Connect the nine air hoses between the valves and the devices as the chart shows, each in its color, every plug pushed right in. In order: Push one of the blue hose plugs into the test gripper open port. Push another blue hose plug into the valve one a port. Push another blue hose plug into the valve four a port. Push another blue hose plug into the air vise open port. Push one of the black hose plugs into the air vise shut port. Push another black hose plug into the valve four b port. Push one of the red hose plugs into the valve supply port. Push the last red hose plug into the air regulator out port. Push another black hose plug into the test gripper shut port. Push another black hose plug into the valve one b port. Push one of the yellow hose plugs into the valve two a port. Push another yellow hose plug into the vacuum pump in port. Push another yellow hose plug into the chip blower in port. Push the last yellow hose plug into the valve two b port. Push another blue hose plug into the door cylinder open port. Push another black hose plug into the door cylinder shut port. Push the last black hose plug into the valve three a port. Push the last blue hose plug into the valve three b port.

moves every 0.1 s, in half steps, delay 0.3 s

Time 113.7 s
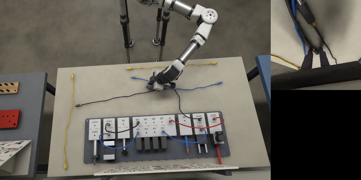C571 R509777352453588504491500400015e588715423

hold
R500484500500502498500
R500464498500506494500
R500438494499514486500
R503418490497522480500
R509418474494532470500
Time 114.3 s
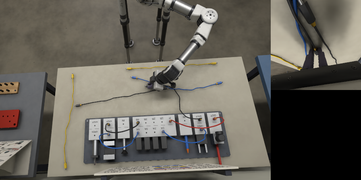C571 R509776352453588504491500400014e588714423

R516432457488542459500
R521450447484546453500e451428439
R523466445478548455500
R525474445474548457500
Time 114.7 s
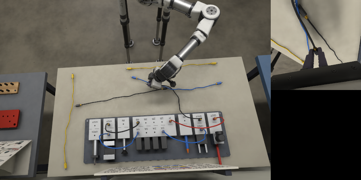C571 R510760349468595508475500403014e585700415

R525476445470548458500
R525476447466548462500
R523478449464548466500
R525480449462548470500
